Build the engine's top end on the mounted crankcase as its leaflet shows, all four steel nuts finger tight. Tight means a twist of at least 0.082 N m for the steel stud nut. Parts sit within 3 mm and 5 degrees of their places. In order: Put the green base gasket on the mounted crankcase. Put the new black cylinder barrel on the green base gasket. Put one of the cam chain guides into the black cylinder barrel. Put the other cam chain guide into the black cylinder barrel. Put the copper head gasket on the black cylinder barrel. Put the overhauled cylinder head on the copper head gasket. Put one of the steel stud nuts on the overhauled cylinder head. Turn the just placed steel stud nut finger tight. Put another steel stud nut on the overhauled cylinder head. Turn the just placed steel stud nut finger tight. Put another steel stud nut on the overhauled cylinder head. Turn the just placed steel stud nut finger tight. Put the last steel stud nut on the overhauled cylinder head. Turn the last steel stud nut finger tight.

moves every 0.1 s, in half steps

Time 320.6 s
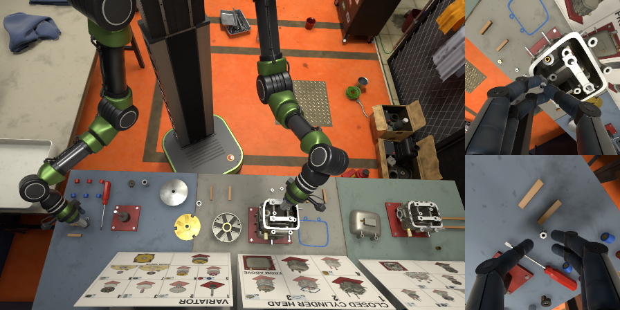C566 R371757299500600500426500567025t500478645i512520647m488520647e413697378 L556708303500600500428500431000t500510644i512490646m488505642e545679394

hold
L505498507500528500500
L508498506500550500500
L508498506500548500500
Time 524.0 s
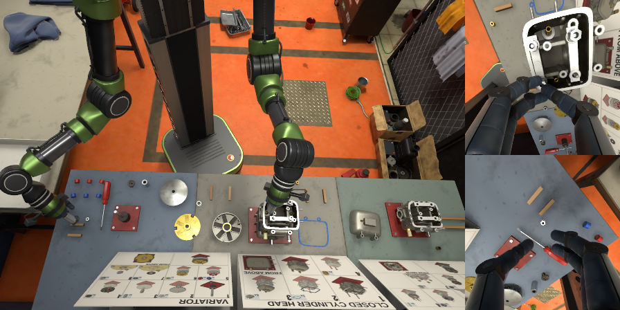C566 R371737299500600500426500567025t500478645i512520647m488520647e412677378 L542707303500600500467500406000t500507643i512490647m488502642e535667404

hold
L503502505500502500500
L505502507500514500500
L505502507500524500500
L505504507500522500500
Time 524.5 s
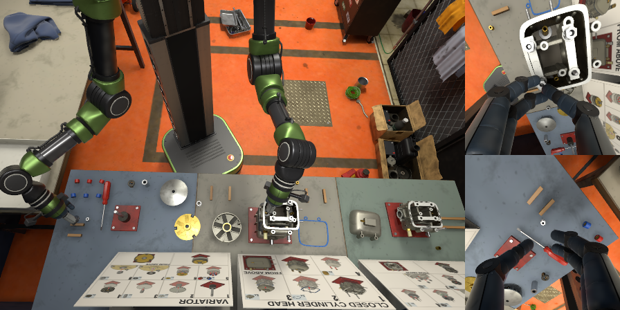C566 R371737299500600500426500567025t500478645i512520647m488520647e413677378 L542707303501600500459500409000t500508643i512488648m488503642e535667403

hold
L505504507i500519491
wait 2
L502498504500500500500
hold
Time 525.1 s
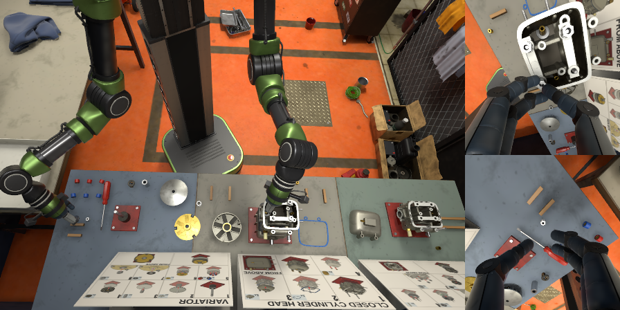C566 R371737299500600500426500567025t500478645i512520647m488520647e413677378 L542707303500600500456500410000t500508643i512488648m488503642e535667403

hold
hold
L500498503
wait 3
Lt500491496i500515494m500502499
Lt500498499i500504499m500501500
